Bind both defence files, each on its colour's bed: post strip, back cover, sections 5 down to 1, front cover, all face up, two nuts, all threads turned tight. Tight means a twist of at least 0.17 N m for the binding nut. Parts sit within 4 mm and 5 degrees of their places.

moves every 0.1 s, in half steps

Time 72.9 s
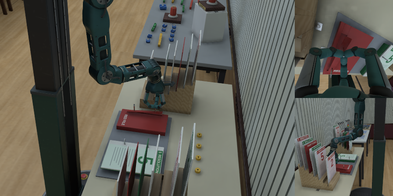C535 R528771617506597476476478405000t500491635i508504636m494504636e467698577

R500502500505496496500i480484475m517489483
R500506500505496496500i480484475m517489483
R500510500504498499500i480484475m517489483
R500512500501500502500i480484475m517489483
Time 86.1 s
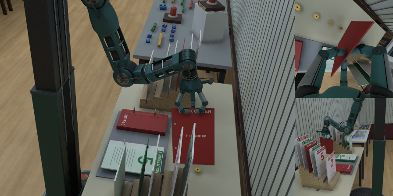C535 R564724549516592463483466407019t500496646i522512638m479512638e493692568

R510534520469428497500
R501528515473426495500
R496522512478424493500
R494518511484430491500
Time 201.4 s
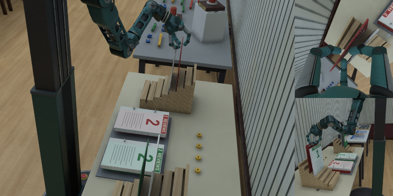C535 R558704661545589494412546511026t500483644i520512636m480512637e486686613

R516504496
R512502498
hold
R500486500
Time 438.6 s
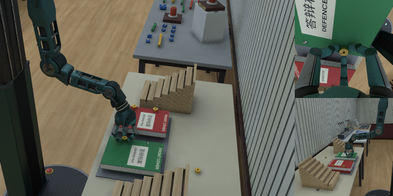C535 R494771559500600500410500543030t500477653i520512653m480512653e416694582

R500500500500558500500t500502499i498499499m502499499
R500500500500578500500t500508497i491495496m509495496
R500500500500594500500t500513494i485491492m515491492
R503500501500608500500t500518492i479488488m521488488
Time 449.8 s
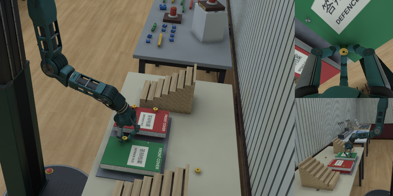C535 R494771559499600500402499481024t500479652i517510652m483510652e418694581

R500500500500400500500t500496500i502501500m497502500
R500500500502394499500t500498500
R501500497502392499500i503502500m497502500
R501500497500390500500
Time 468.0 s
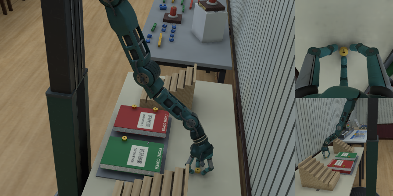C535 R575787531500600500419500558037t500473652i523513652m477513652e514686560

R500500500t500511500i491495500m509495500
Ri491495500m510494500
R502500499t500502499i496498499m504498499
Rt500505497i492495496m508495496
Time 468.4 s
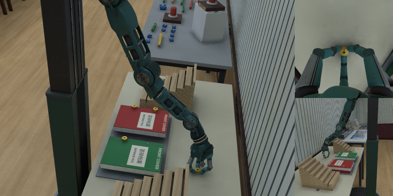C535 R575787531500600500419500558022t500481652i517510652m483510653e514686559

Rt500509495i487493493m512493493
Rt500510496
hold
R500498500
R500486500
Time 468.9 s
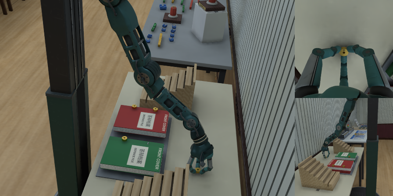C535 R575787531500600500419500558019t500482651i515509652m484509651e514686559

R500472500
R500452500
R500434504
R488422526500494500500
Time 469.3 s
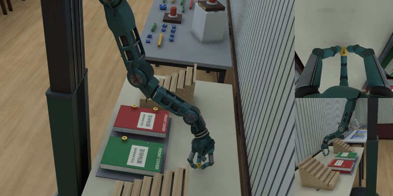C535 R575777531500600500419500558019t500482651i515509652m484509651e506690563

R472420551500486500500
R458426571500480500500
R452436582500478500500
R458452576500478500500
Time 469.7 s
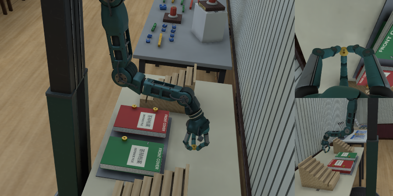C535 R568762544500600499412500548019t500482651i515509652m484509651e489694570

R467466559501482502500
R482482532503490501500
hold
hold
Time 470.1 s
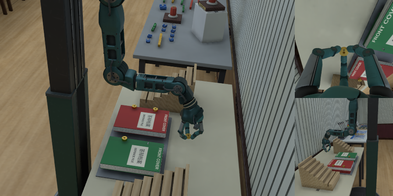C535 R563757552500600500408500540019t500482651i515509652m484509651e483695572

Ri489492494m511493494
Ri489492494m511493494 B499500500
Ri489492494m510493494 B493500500
Ri489492494m510493494 B480500500
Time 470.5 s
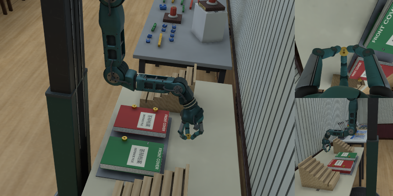C535 R563757552500600500408499540019t500482651i515509652m484509651e482695573

Ri489492494m510493495 B465500500
Ri489492494m510493495 B452500499
Ri489492494m510493495 B444500499
Ri489492494m510492495 B440500499
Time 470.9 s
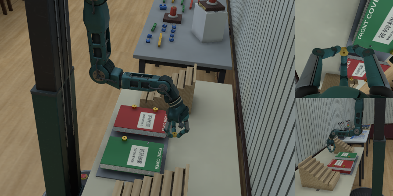C535 R545757555500600500409499540019t500482651i515509652m484509651e464695575

Ri489492494m510492495 B441500499
Ri489491493m510492494 B447500499
Ri489491494m510492494 B458500499
Ri489491494m510492494 B472500500
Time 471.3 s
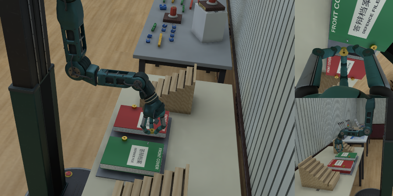C535 R522757558500600500409500541019t500482652i515509651m485509651e442695578

Ri490491494m510492494 B488500500
Ri490491494m510492495
Ri490491494m510492495
Ri490491494m510492495
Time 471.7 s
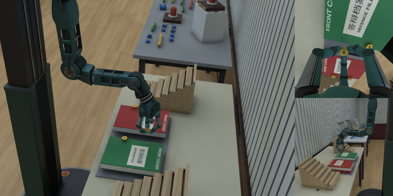C535 R519757558500600500409500541019t500482651i515509652m484509652e439695579

Ri490491494m510492494
Ri490491494m510492494
Ri490491494m510492494
Ri490491494m510492494
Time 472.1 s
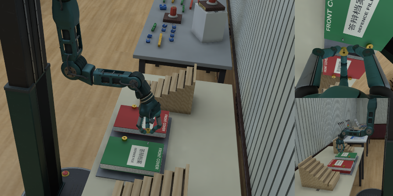C535 R519757558500600500409500541019t500482652i515509652m485509652e439695579

Ri490491494m510492494
Ri490491494m510492494
Ri490490494m509492494
R498502501i490490494m509492494
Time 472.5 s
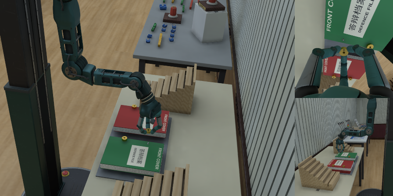C535 R519757558500600500409500541019t500482652i515509652m485509651e439695579

R500512500i490490494m509492494
R504520500i490490494m509492495
R506524500i490490494m509492495
R504522500i490490494m509492495
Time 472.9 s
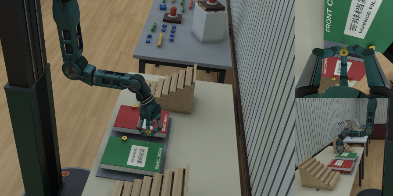C535 R520761558500600500409500541019t500482651i515509652m484509651e440694579

R503516501i490490494m509492495
R502510499t500509496i490490494m509492495
Ri490490494m509492495
Ri490490494m509492495
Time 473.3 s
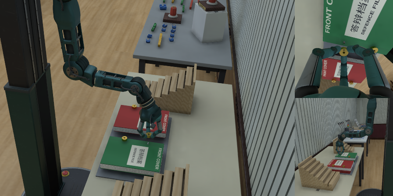C535 R520763558500600500409500541019t500482651i515509652m484509651e441694578

Ri490490494m509492495
Ri490490494m509492495
R499506498i490490494m509492495
R500516494i490490494m509491495
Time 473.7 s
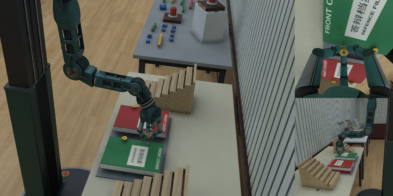C535 R520764558500600500409500541019t500482651i515509652m484509651e441694578

R500524489i490490494m509491495
R500526489i490490494m509491495
R501520491i490490494m509491495
R500514496i490490494m509491495
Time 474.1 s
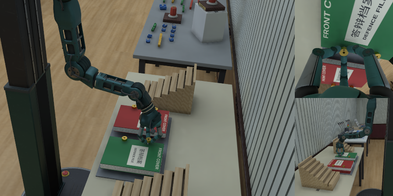C535 R520769556500600500409500541019t500482651i515509652m484509651e442694578

R500508500500502500500i490490494m509491495
R500506500500506500500i490490494m509491495
R502502499499516498500t500510496i490490494m509491495
R500502500500526500500i490490494m509491495
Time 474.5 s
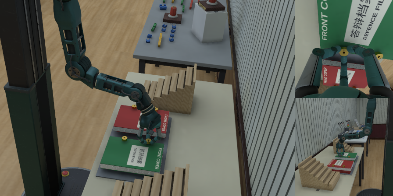C535 R520770556500600500412500548019t500483652i515509652m484509652e443694578

R501502502500542500500i490490494m509491495
R503500501500564500500i490490494m509491495
R503500501500582500500i490490494m509491495
R503498503500596500500i490489493m508491494
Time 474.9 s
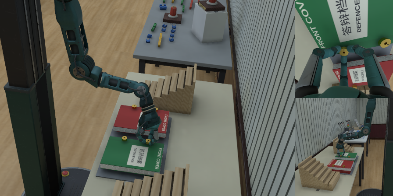C535 R520771556500600501445499583019t500483652i516509652m485509652e447694578

R501498504500606500500i490489493m508491494
R501500504500608500500t500510495i490489493m508491494
R500500504501608502500i491489494m508491495
R499498503501608502500t500509496i491489494m508492496
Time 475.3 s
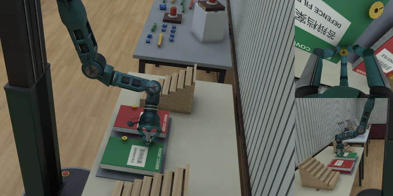C535 R520771556501600500519500598019t500482652i515509651m485509651e459691578

R500500500501610502500i491490494m508491495
R500500500501610502500t500510495i491490494m508491495
R502500499501608502500i491489494m508491495
R504502500503608501500i491489494m508491495
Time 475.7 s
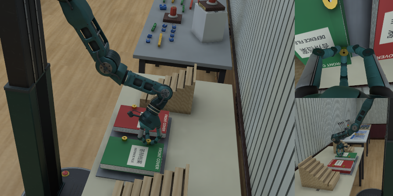C535 R520771556500600499583500556019t500483652i515509651m485509652e474685575

R505502502503608501500i491489494m508491495
R503502503503608501500t500509496i491489494m508491495
R503502503502610499500i491489494m508491495
R503502501502610499500i491489494m508491495
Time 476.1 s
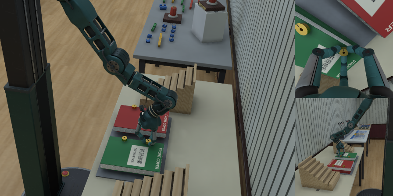C535 R520771556500600499598500482019t500482652i515509651m485509651e483679568

R503502501502610499500i492489494m507491495
R503502501504608499500i492489494m507491495
R503502501503608497500i492489494m507491495
R503502501501610497500t500510495i492490494m508491495
